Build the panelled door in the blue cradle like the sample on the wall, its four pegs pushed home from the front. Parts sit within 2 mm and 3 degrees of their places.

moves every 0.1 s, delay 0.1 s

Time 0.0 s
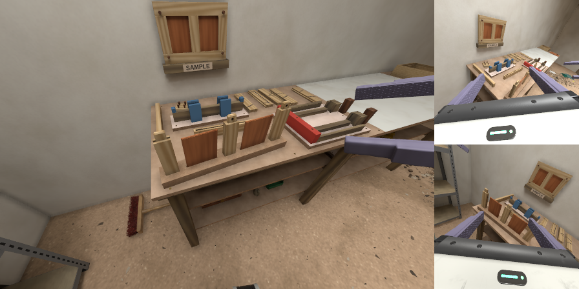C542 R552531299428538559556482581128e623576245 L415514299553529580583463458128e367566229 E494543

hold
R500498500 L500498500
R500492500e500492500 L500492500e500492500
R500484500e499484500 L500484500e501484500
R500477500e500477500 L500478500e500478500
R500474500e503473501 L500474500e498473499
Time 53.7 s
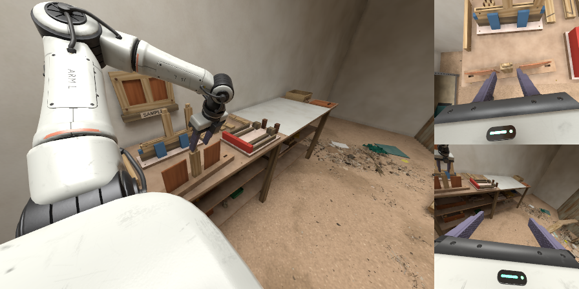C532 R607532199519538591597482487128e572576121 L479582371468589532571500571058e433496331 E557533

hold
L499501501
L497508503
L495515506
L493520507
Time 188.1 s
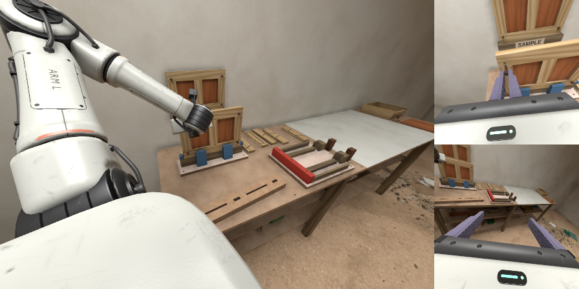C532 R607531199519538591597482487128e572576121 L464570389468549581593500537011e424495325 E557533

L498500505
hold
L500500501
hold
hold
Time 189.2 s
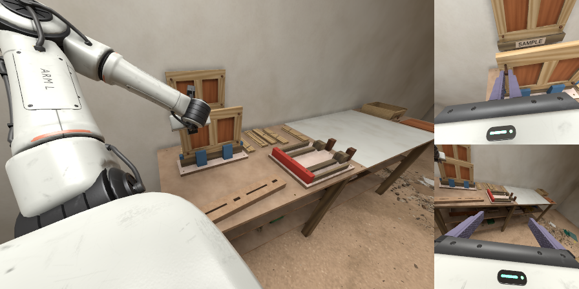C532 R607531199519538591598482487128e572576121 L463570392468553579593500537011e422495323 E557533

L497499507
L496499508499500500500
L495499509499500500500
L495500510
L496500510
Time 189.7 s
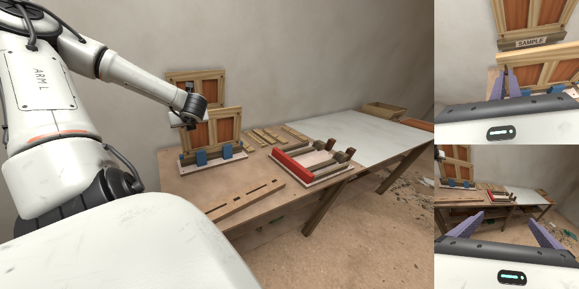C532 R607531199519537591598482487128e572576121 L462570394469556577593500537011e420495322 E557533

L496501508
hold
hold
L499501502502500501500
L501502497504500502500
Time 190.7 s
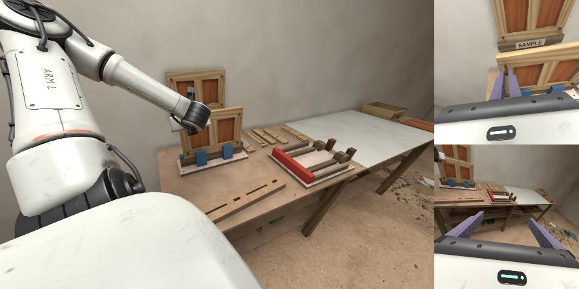C532 R607531199519538591597482487128e572576121 L463570392468550580593500537011e423495324 E557533

hold
hold
L500500499
L502500495500500501500
L504500490
L505502489
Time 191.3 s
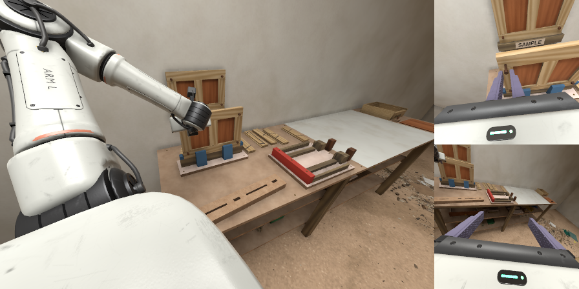C532 R607531199519538591597482487128e572576121 L464570390468550580593500537019e423495324 E557533

L504503490501499500500
hold
hold
hold
L500500499500500500481
hold
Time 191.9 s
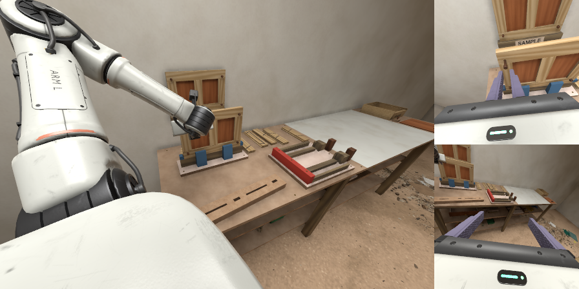C532 R607531199519538591597482487128e572576121 L465571387468550581593500537019e425496326 E557533

L500500500
hold
hold
hold
L499500502
L498500505
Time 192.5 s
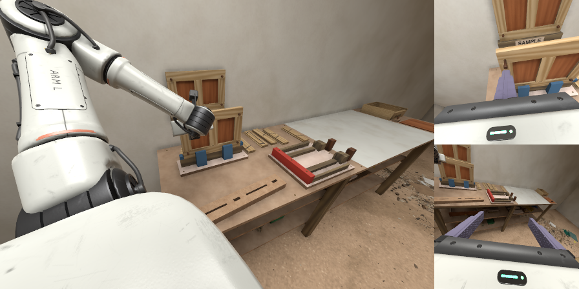C532 R607531199519538591597482487128e572576121 L465571387468550581593500537000e425496326 E557533

L497499507
L497499508498500499500
L497499508497500499500
L497499507497500499500
L496499508497500499500
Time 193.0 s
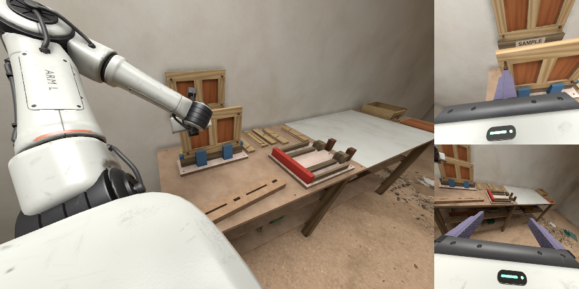C532 R607531199519538591598482487128e572576121 L464570390468552579593500537000e423496324 E557533

L495500511497500499500
L493500514498499499500
L492501516
L491503518
L491504519500500500500
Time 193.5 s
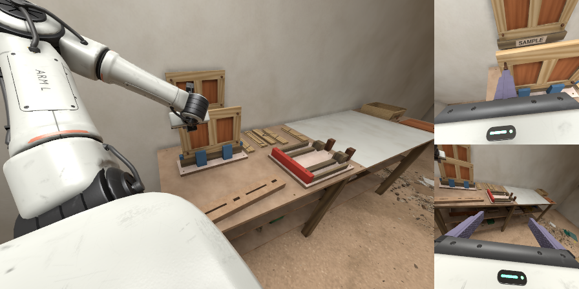C532 R607532199519537591598482487128e572576122 L462570393469556577593500538000e420496323 E557533

L491503518e501499499
L491503518
L492502516
hold
L494501511
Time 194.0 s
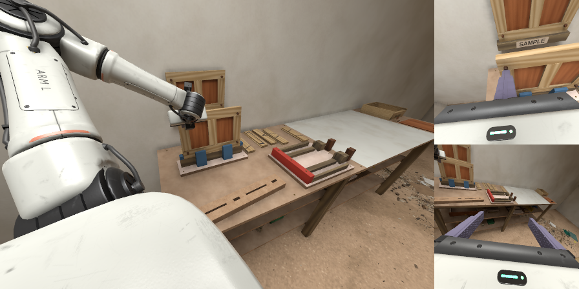C532 R607532199519537591598482487128e572576122 L460571399470557576593500537000e420495323 E557533

hold
hold
L494503511
L494504510
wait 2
L495500511
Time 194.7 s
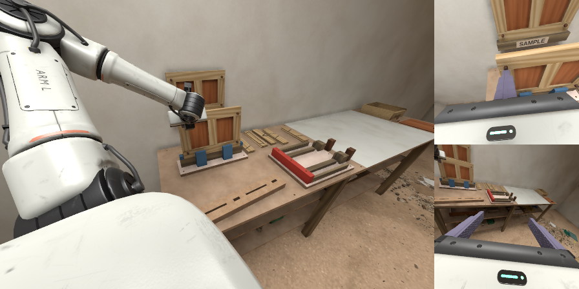C532 R607532199519537591598482487128e572576122 L460571399470557576593500537000e420496323 E557533

L495498511
hold
L495500509
L498502502503499501500
L502503495505499502500
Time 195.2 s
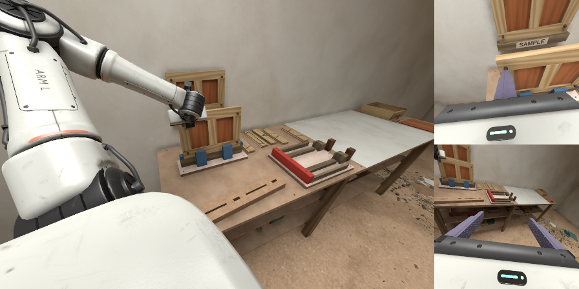C532 R607532199519537591598482487128e572576122 L460570399470557576593500537000e420495323 E557533

L505503490505500502500
L506500487505500502500
L508495480504500502500
L510489477501501501540
L509478485499504501540e496487484
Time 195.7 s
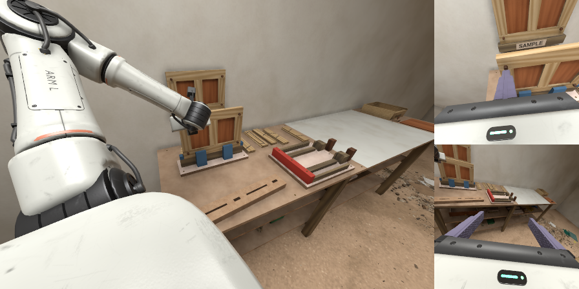C532 R607531199519538591597482487128e572576121 L463570391467549581593500537000e423496325 E557533

L507471496497507501540e487485475
L507475504495512501540e477497475
L508484510494515502538e470509481
L507488512494517502500e474510481
L508488512494517502500e476511483
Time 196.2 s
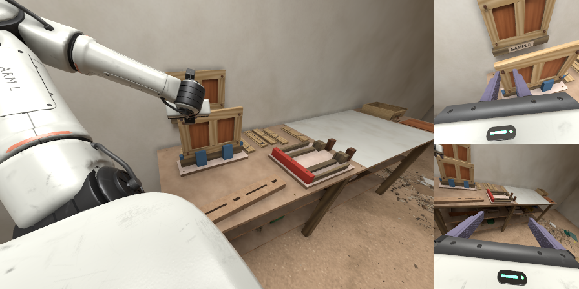C532 R607531199519538591598482487128e572576121 L468558390480554582598504521042e414494315 E557533

L508487510494517502500e478515487
L508489510494517502500e483513489
L508489511494517503500e487507490
L507490510494517503500
L508491510494518502500
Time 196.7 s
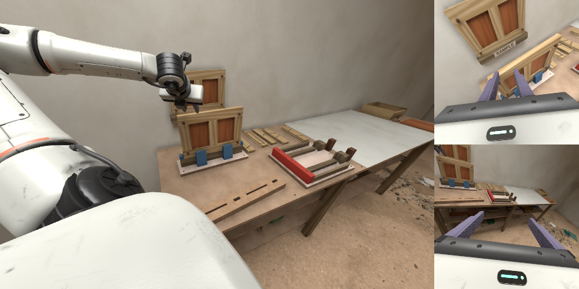C532 R607531199519538591598482487128e572576121 L472551395504563578599509488042e404499307 E557533

L507492510494518502500
L507493510494517502500
L507494509494517503500
L508496509494517503500
L507497509494517502500
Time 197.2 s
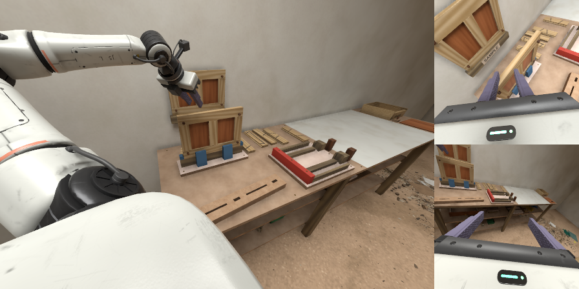C532 R607531199519538591598482487128e572576121 L476547401524572565589509456042e402505310 E557533

L506498509494517502500
L506498508494517502500
L507500508494517503500
L507501508495518503500
L506501508495517502500
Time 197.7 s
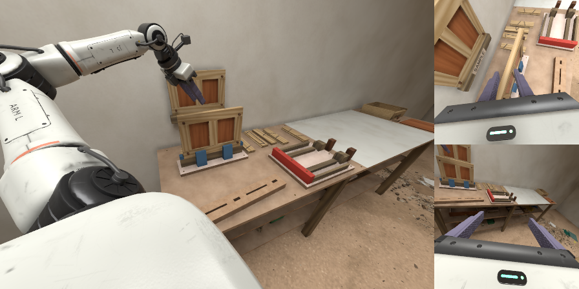C532 R607531199519538591598482487128e572576121 L479546405538579547573506432042e405513321 E557533

L505501508494517502500e520507523
L505501508494516502500e524502522
L505502507495515502500
L508509507496512502500
L512518508497509501500
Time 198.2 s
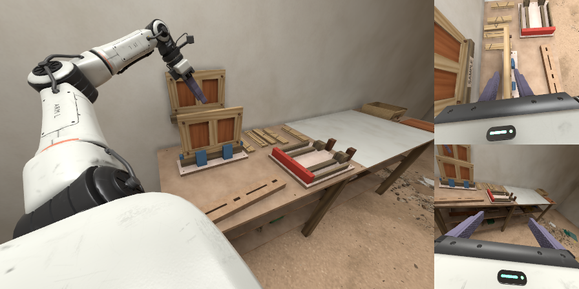C532 R607531199519538591597482487128e572576121 L483547409547585522545499411042e417517333 E557533

L513523507499505501500
L512521505
L508513503
hold
hold
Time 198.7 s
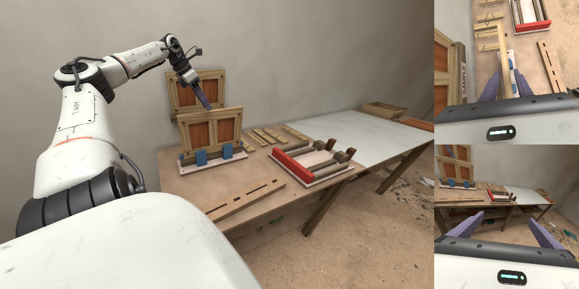C532 R607531199519538591597482487128e572576121 L488556412547587516537497407042e423518338 E557533

hold
L504507501
L508514503500500499500
L510518504
L510518504
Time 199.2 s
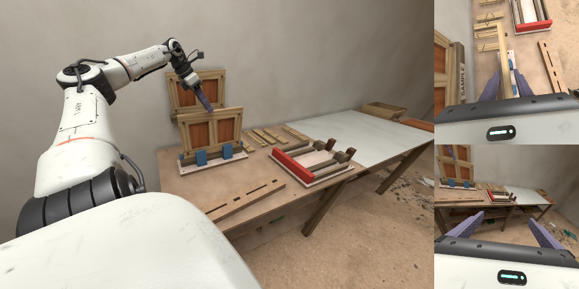C532 R607531199519538591597482487128e572576121 L490559413548586516537497407042e423519338 E557533

L509516503
L507513502
L504507501
hold
L500500500
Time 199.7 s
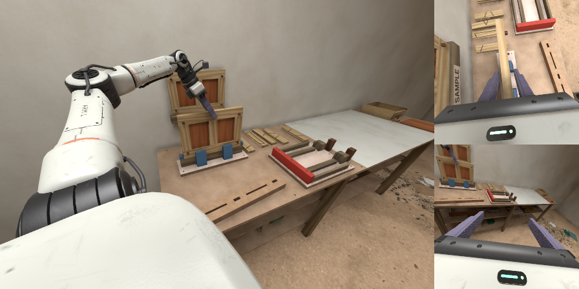C532 R607531199519538591597482487128e572576121 L494567414548586516537497407042e424521340 E557533

L500500500500500500460
L500500500500500500460
L500500501500500500460
L500500500500500500460
hold
hold
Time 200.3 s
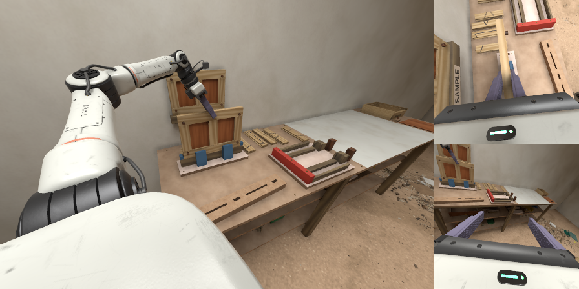C532 R607531199519538591597482487128e572576121 L494567414548586516537497407022e424521340 E557533

hold
L501504499500500501500
L501507498500500502500
L501511497500500503500
L500516497500500503500
L499520498499500503500
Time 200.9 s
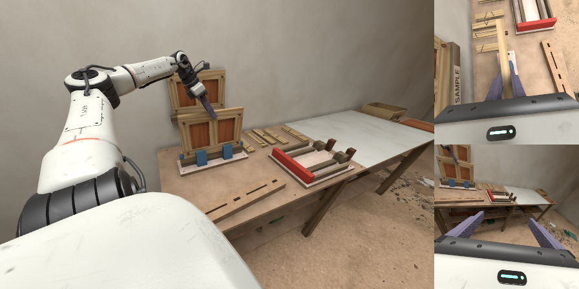C532 R607531199519537591597482487128e572576121 L495567414547586518537499407022e424521340 E557533

L498523500497500503500
L499519501497500503500
L499513500498500502500
L500508500499500501500
L500503500500500501520
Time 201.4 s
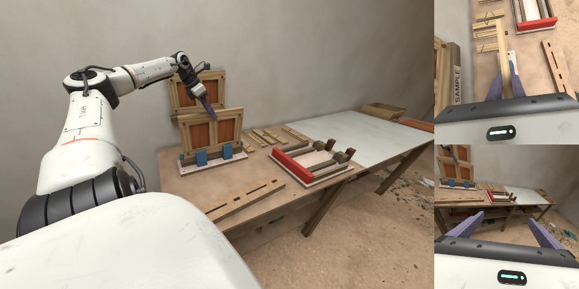C532 R607532199519537591597482487128e572576121 L495567414547586519538500407022e423522340 E557533

L500502500
L500502500500500500500
hold
hold
hold
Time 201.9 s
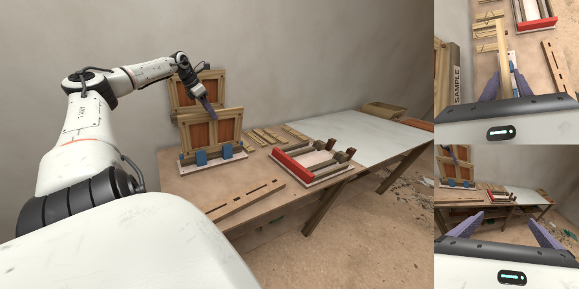C532 R607531199519538591598482487128e572576121 L495567413547586519538500407042e422522339 E557533

hold
hold
L495491498
L490482496
L487476494
L486474493
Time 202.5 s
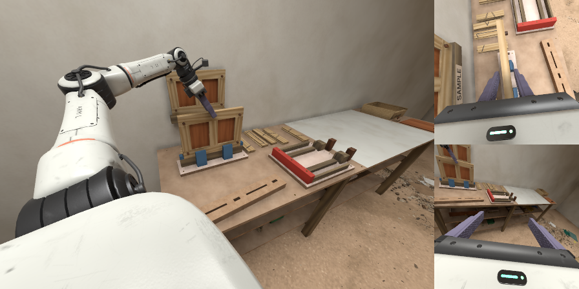C532 R607531199519538591597482487128e572576121 L493564412547586519538500407042e421521338 E557533

L488472490
L491474483
L501481471e486499490
L510489460
L516493455
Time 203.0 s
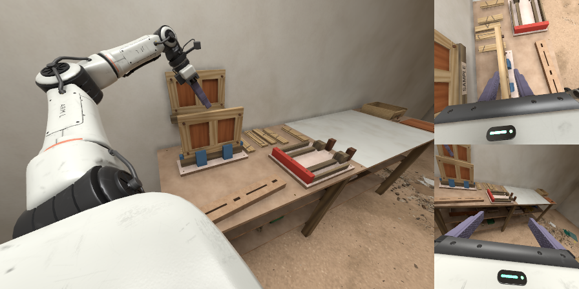C532 R607531199519538591598482487128e572576121 L488550404547586519538500407042e416518333 E557533

L516494455
L516494456
L515495460
L512496468
L508497478
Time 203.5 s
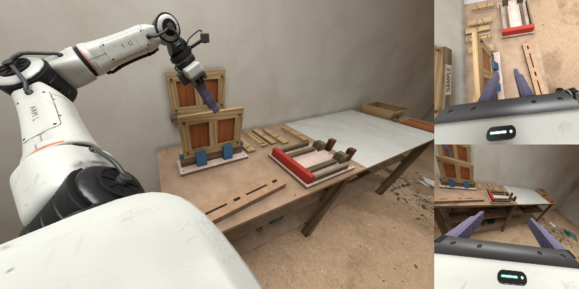C532 R607531199519538591598482487128e572576121 L496547380546586520538501408042e409515325 E557533

L504498489
hold
hold
hold
hold
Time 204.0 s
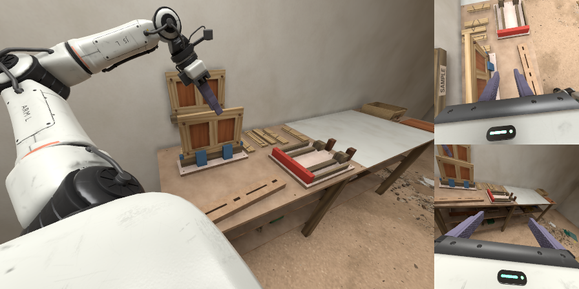C532 R607531199519538591597482487128e572576121 L499546374547586519538500407042e408514324 E557533

hold
hold
hold
hold
hold
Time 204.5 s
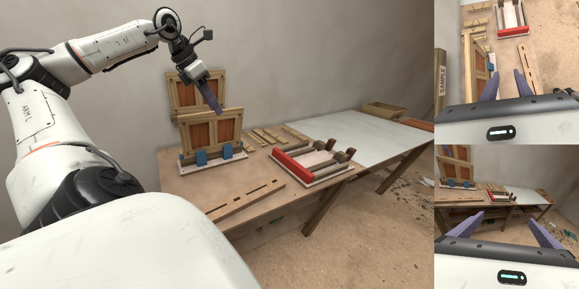C532 R607531199519538591597482487128e572576121 L499546374547586519538500407042e408514324 E557533

hold
hold
hold
hold
hold
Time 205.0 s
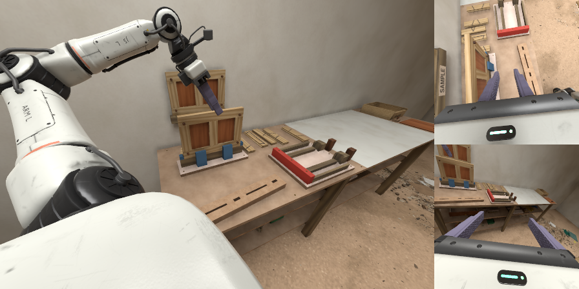C532 R607531199519538591597482487128e572576121 L499546374547586519538500407042e408514324 E557533

done
